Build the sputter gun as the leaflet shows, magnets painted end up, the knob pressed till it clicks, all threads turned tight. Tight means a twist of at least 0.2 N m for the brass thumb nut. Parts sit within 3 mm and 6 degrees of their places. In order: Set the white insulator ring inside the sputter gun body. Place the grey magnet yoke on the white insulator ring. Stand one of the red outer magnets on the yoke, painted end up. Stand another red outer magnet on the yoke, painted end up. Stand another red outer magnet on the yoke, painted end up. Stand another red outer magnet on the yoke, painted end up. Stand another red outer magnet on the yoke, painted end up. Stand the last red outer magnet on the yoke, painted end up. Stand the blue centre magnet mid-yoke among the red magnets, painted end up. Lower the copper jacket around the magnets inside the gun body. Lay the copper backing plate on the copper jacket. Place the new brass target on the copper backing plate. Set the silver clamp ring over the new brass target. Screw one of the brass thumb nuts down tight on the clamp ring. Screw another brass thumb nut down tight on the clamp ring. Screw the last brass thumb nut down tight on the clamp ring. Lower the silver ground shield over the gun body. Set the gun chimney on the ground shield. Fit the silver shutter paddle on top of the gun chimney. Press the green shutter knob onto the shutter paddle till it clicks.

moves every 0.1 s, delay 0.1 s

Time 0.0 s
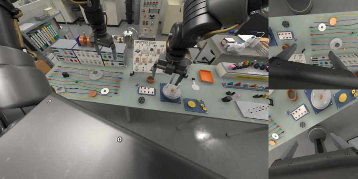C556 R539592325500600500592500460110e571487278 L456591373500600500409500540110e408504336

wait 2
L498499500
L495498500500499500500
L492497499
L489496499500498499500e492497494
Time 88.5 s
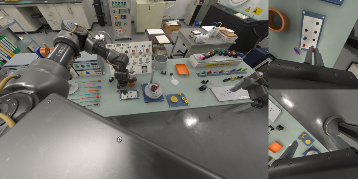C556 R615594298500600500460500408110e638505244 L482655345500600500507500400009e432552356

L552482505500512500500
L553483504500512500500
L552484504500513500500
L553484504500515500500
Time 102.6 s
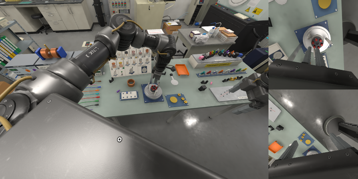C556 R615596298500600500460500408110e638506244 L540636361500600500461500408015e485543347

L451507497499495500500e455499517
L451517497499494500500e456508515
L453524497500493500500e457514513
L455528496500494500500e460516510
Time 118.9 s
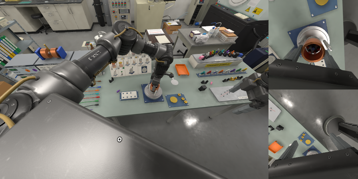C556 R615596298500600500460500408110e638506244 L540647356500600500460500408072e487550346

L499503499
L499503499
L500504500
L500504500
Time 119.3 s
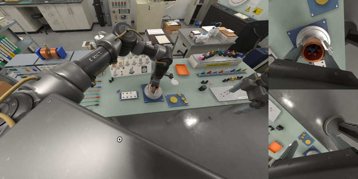C556 R615596298500600500460500408110e638506244 L540649356500600500460500408072e487551346

L500504499
L500503499
L500503500
L500503500
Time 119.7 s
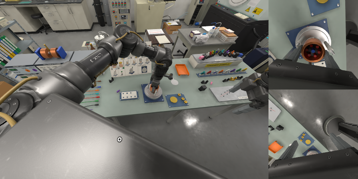C556 R615596298500600500460500408110e638506244 L540652356500600500460500408072e487553345

L500502500
L500502500
hold
L500500499
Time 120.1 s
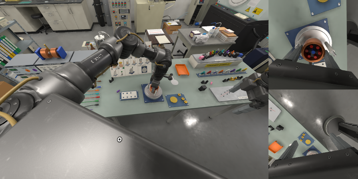C556 R615596298500600500460500408110e638506244 L540653356500600500460500408072e488554345

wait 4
L500500500501500500510
L500500500501500500508
hold
hold
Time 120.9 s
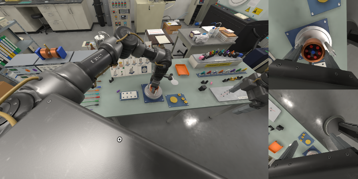C556 R615596298500600500460500408110e638506244 L540653356500600500460500408072e488554345

hold
hold
hold
L499490500
L499480500
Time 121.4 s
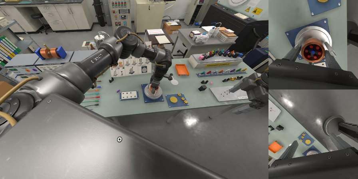C556 R615596298500600500460500408110e638506244 L540653356500600501460500408080e488554345

L500471500
L497467499
L489466500
L479469502
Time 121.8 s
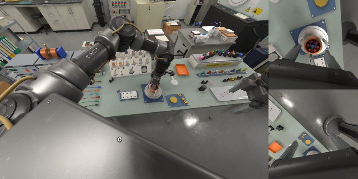C556 R615596298500600500460500408110e638506244 L540643356500600501460501408080e485546346

L468472503
L458472504499500500500e457473512
L452470504e451474511
L452470503e451476508
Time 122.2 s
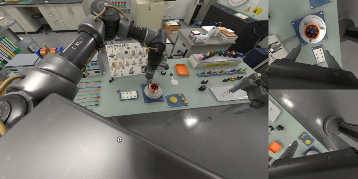C556 R615596298500600500460500408110e638506244 L525628357500600501460501408080e471536351

L452470503e452476504
L453470503e451477501
L453470503e450479498
L452470504e453472492
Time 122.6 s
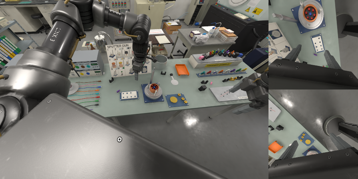C556 R615596298500600500460500408110e638506244 L505616358500600501460501408080e450526353

L452470504e454471488
L453470503e454477487
L456472503
L460475503
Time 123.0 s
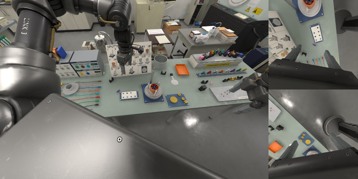C556 R615596298500600500460500408110e638506244 L487604360500600500460501408080e430515348

L469481502e472486487
L479487502e483484488
L491493501e494489493
L498498500
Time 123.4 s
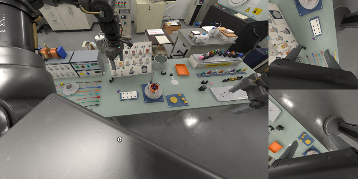C556 R615596298500600500460500408110e638506244 L473596360500600500460500408080e417510343

hold
hold
hold
B494500503
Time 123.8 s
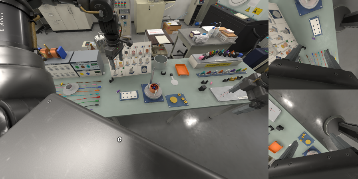C556 R615596298500600500460500408110e638506244 L473596360500600500460500408080e417509342

B485500509
B474500517
B463499525
R496497496 L495497495 B454498531
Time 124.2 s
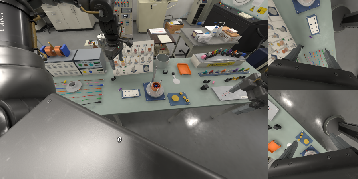C556 R615597298500600500460500408110e638506243 L473596360499600500460499408080e418509343

B446498534
B441498535
B436497538
B434497540
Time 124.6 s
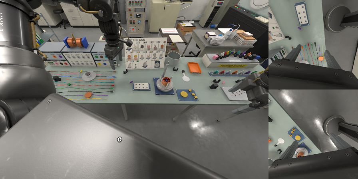C556 R615596298500600500460500408110e640506245 L473596360500600500460500408080e420509346

B432497540
B434497538
B437497536
B442498532
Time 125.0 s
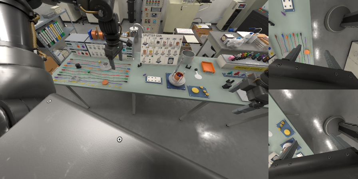C556 R615596298500600500460500408110e640506246 L473596360500600500460500408080e420509347

B449498528
B457498524
L503501502 B466499519
R502501501 B476499511
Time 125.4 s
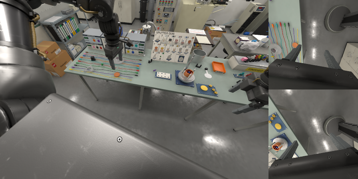C556 R615596298500600501460501408110e638506245 L473595361500600500460500408080e417509343

B487499506
B498499505
L503501503 B508499512
B515500525
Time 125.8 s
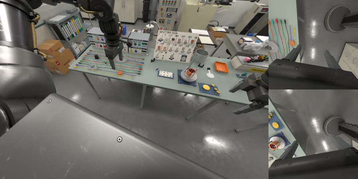C556 R615596298500600501460501408110e639506245 L473595361500600501460501408080e417509343

R499501504 L500502503 B522500539
R497500504 B528501550
L496501502 B534501560
R498500503 B539502569
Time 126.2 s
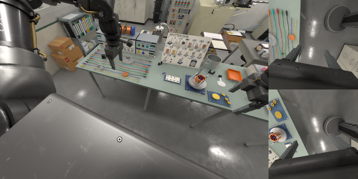C556 R615596298500600501460501408110e637506240 L473596361500600500460500408080e419509343

B543503575
L500501501 B546503580
B547503580
B546504580
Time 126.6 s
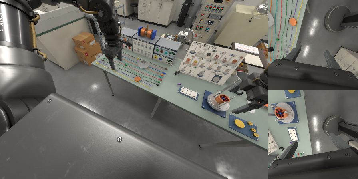C556 R614596298500600500460500408110e637506238 L472596360500600500460500408080e418509342

B544504578
B543503572
B539503563
B533502556
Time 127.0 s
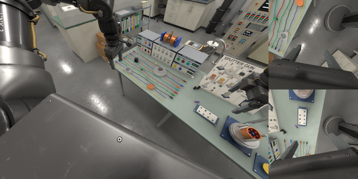C556 R615596298500600500460500408110e638506244 L472596360500600500460500408080e416509342

B527502546
R500499497 L500498498 B521501533
R500498496 L500498497 B514501522
B506501509
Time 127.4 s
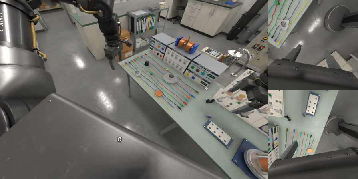C556 R615596298500600500460500408110e637506244 L472596360500600500460500408080e416509341

R501499496 L502499497
hold
hold
hold
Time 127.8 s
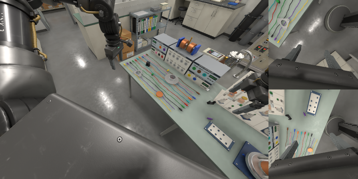C556 R615596298500600500460500408110e638506244 L473596361500600500460500408080e417509343

hold
hold
hold
hold
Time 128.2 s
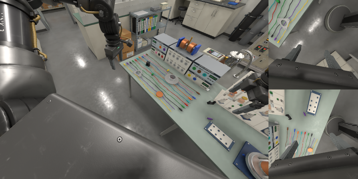C556 R615596298500600500460500408110e638506243 L473596360500600500460500408080e417509342

R495506504500501500472 B500500500
R489513511
R483521519500502500500
R477527524500503500500
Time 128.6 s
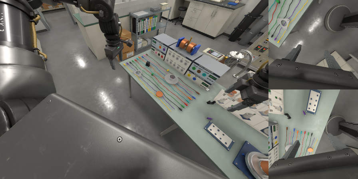C556 R613598300500600500459500409097e637507248 L473596361500600500460500408080e417509343

R473532527500504500500
R471535528500504500500
R470536529501503500500
R470536530501503500500
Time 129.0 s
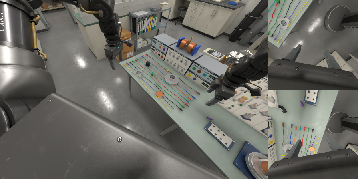C556 R601613312500600500454500411082e631515263 L473596360500600500460500408080e417509342

R471536530500504500500e474525539
R471535530500504500500e472524536
R470536530501504500500
R470536530501504500500
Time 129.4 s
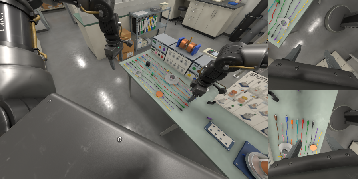C556 R588628325500600499449500414082e620525280 L473596360500600500460500408080e417509342

R471535529501504500500
R471535529501504500500
R471536530501504500500
R471536530500503500500
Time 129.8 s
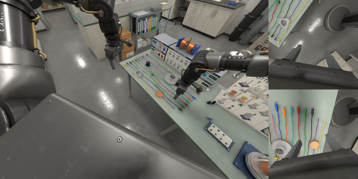C556 R577642335500600500445500417082e606539292 L473596360500600500460500408080e417509342

R471535530500503500500
R471535530501504500500
R474532528501504500500e455541510
R477529524501503500500e455543507
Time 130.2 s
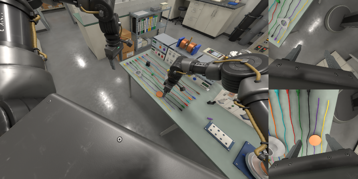C556 R563659349500600499440500420082e587554300 L473596360500600500460500408080e417509342

R485525515e465535502
R493519507
R499510503
hold
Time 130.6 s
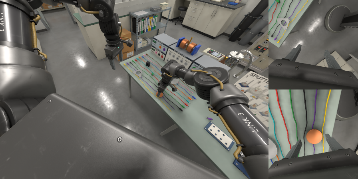C556 R557668355500600500438500422082e572569302 L473596360500600500460500408080e417509342

hold
hold
hold
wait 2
R498506498
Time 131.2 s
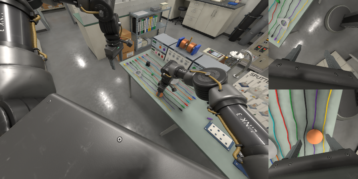C556 R557669355500600500438500421082e571570302 L473596360500600500460500408080e417509342

R497511497
R497514497
R499512500
R500508500
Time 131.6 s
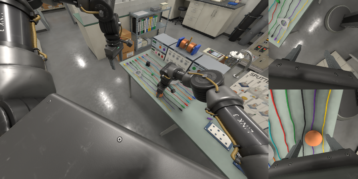C556 R556672354500600500438500422082e570572301 L473596360500600500460500408080e417509342

R500503500
hold
R500500500500500500472
hold
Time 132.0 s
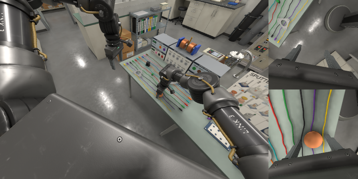C556 R556675354500600500438500422082e568574301 L473596360500600500460500408080e417509342

hold
hold
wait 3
R500500499500500500490
hold
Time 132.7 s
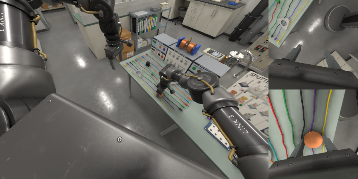C556 R556675354500600500438500422061e568575301 L473596360500600500460500408080e417509342

hold
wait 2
R500492500
R500483500
R501473501
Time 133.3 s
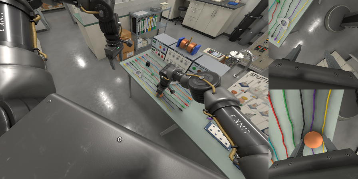C556 R556674354500600500438500421061e569574301 L473596360500600500460500408080e417509342

R501466499
R500462499
R500461500
R500461500
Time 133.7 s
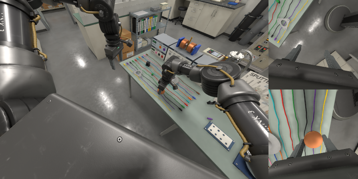C556 R556661354500600500438500422061e575563302 L473596360500600500460500408080e417509342

R500461500
R500469499
R500479499
R500488499
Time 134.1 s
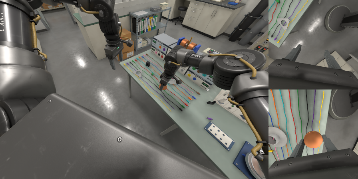C556 R556645354500600500438500421061e579552302 L473596360500600500460500408080e417509342

hold
hold
hold
B500500497
B500500487
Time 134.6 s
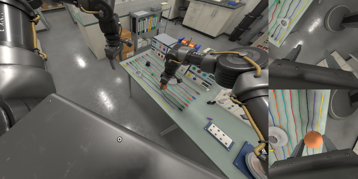C556 R556643354500600500438500422061e580550302 L473596360500600500460500408080e417509342

B500500472
B499500457
R504500499 L504499499 B499500445
L504499499 B499500436
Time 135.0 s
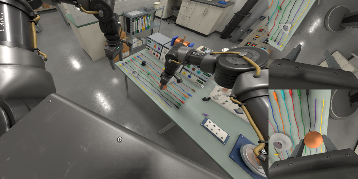C556 R556643354500600500438500422061e581550302 L473596360500600500460500408080e418509342

R502499499500501500500 L503499499 B500500429
R500498499 B500500427
B499500426
B499500430
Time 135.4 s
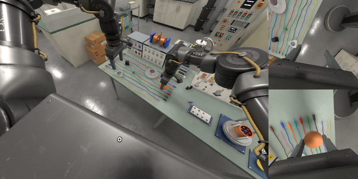C556 R556644354500600500437500422061e580550302 L473596360500600500460500408080e417509342

B499500437
B500500445
B500500456
L498500500 B500500469
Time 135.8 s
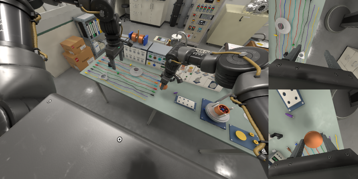C556 R556644354500600500437500422061e580550302 L473596361500600500460500408080e417509342

L497500500 B500500484
R497498500500499500500 L496500499
hold
hold
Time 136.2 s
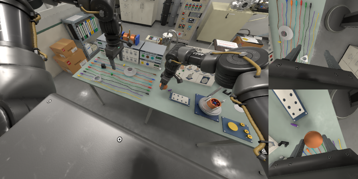C556 R556644354500600500438500422061e579550302 L473596360500600500460500408080e417509342

R500499500
hold
hold
hold
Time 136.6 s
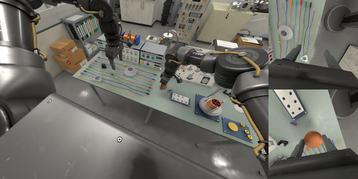C556 R556644354500600500438500422061e580550302 L473596360500600500460500408080e417509342

hold
R507497497500501500500
R517496493
R530494489500502500500
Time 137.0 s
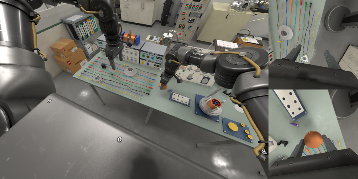C556 R556644354500600500438500422061e581550302 L473596360500600500460500408080e417509342

R539493485500503500500
R545492483500504500500
R547492482500504500500
R549491481500504500500
